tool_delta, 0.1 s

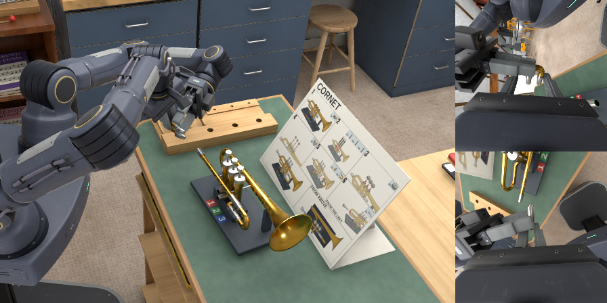R -81 896 1134, 18 95 26, -59 31 -74, 12. L -58 903 1127, -40 32 -86, 10 95 31, 53. Base. Camera 1130, 5 65 75, 100 -7 0

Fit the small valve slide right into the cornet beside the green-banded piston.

R507504502499499495489 L500500488500500500499 B500500500
